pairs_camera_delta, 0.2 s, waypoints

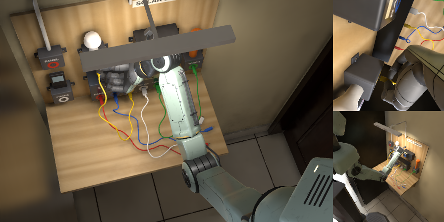R -218 -117 1388, -100 -1 10, 8 42 90, 0, tips 22 42 129, 25 66 131, 8 54 77, -13 51 68. Base. Camera 2405, 7 -43 -90

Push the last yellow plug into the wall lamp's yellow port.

position x=-2 y=-6 z=+4 rotation rx=-0.1 ry=+0.0 rz=+0.1 grip=+1 thumb thumb_x=+5 thumb_y=+27 thumb_z=-17 index index_x=+6 index_y=-26 index_z=-21 middle middle_x=+0 middle_y=+0 middle_z=+0 ring ring_x=+0 ring_y=+0 ring_z=+1 | base forward=+0 left=+0 turn_left=+0.0
